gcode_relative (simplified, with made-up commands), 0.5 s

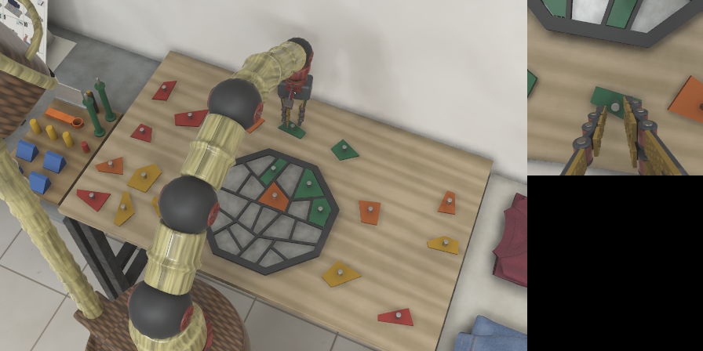R 763 169 56, 0 0 -100, -41 91 0, 25. Base. Camera -194 -434 1550, 42 32 -85, 59 -81 -1

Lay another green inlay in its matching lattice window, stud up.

G91 G1 X-1.3 Y-0.1 Z-19.2 A0.0 B0.0 C0.0 S0.0
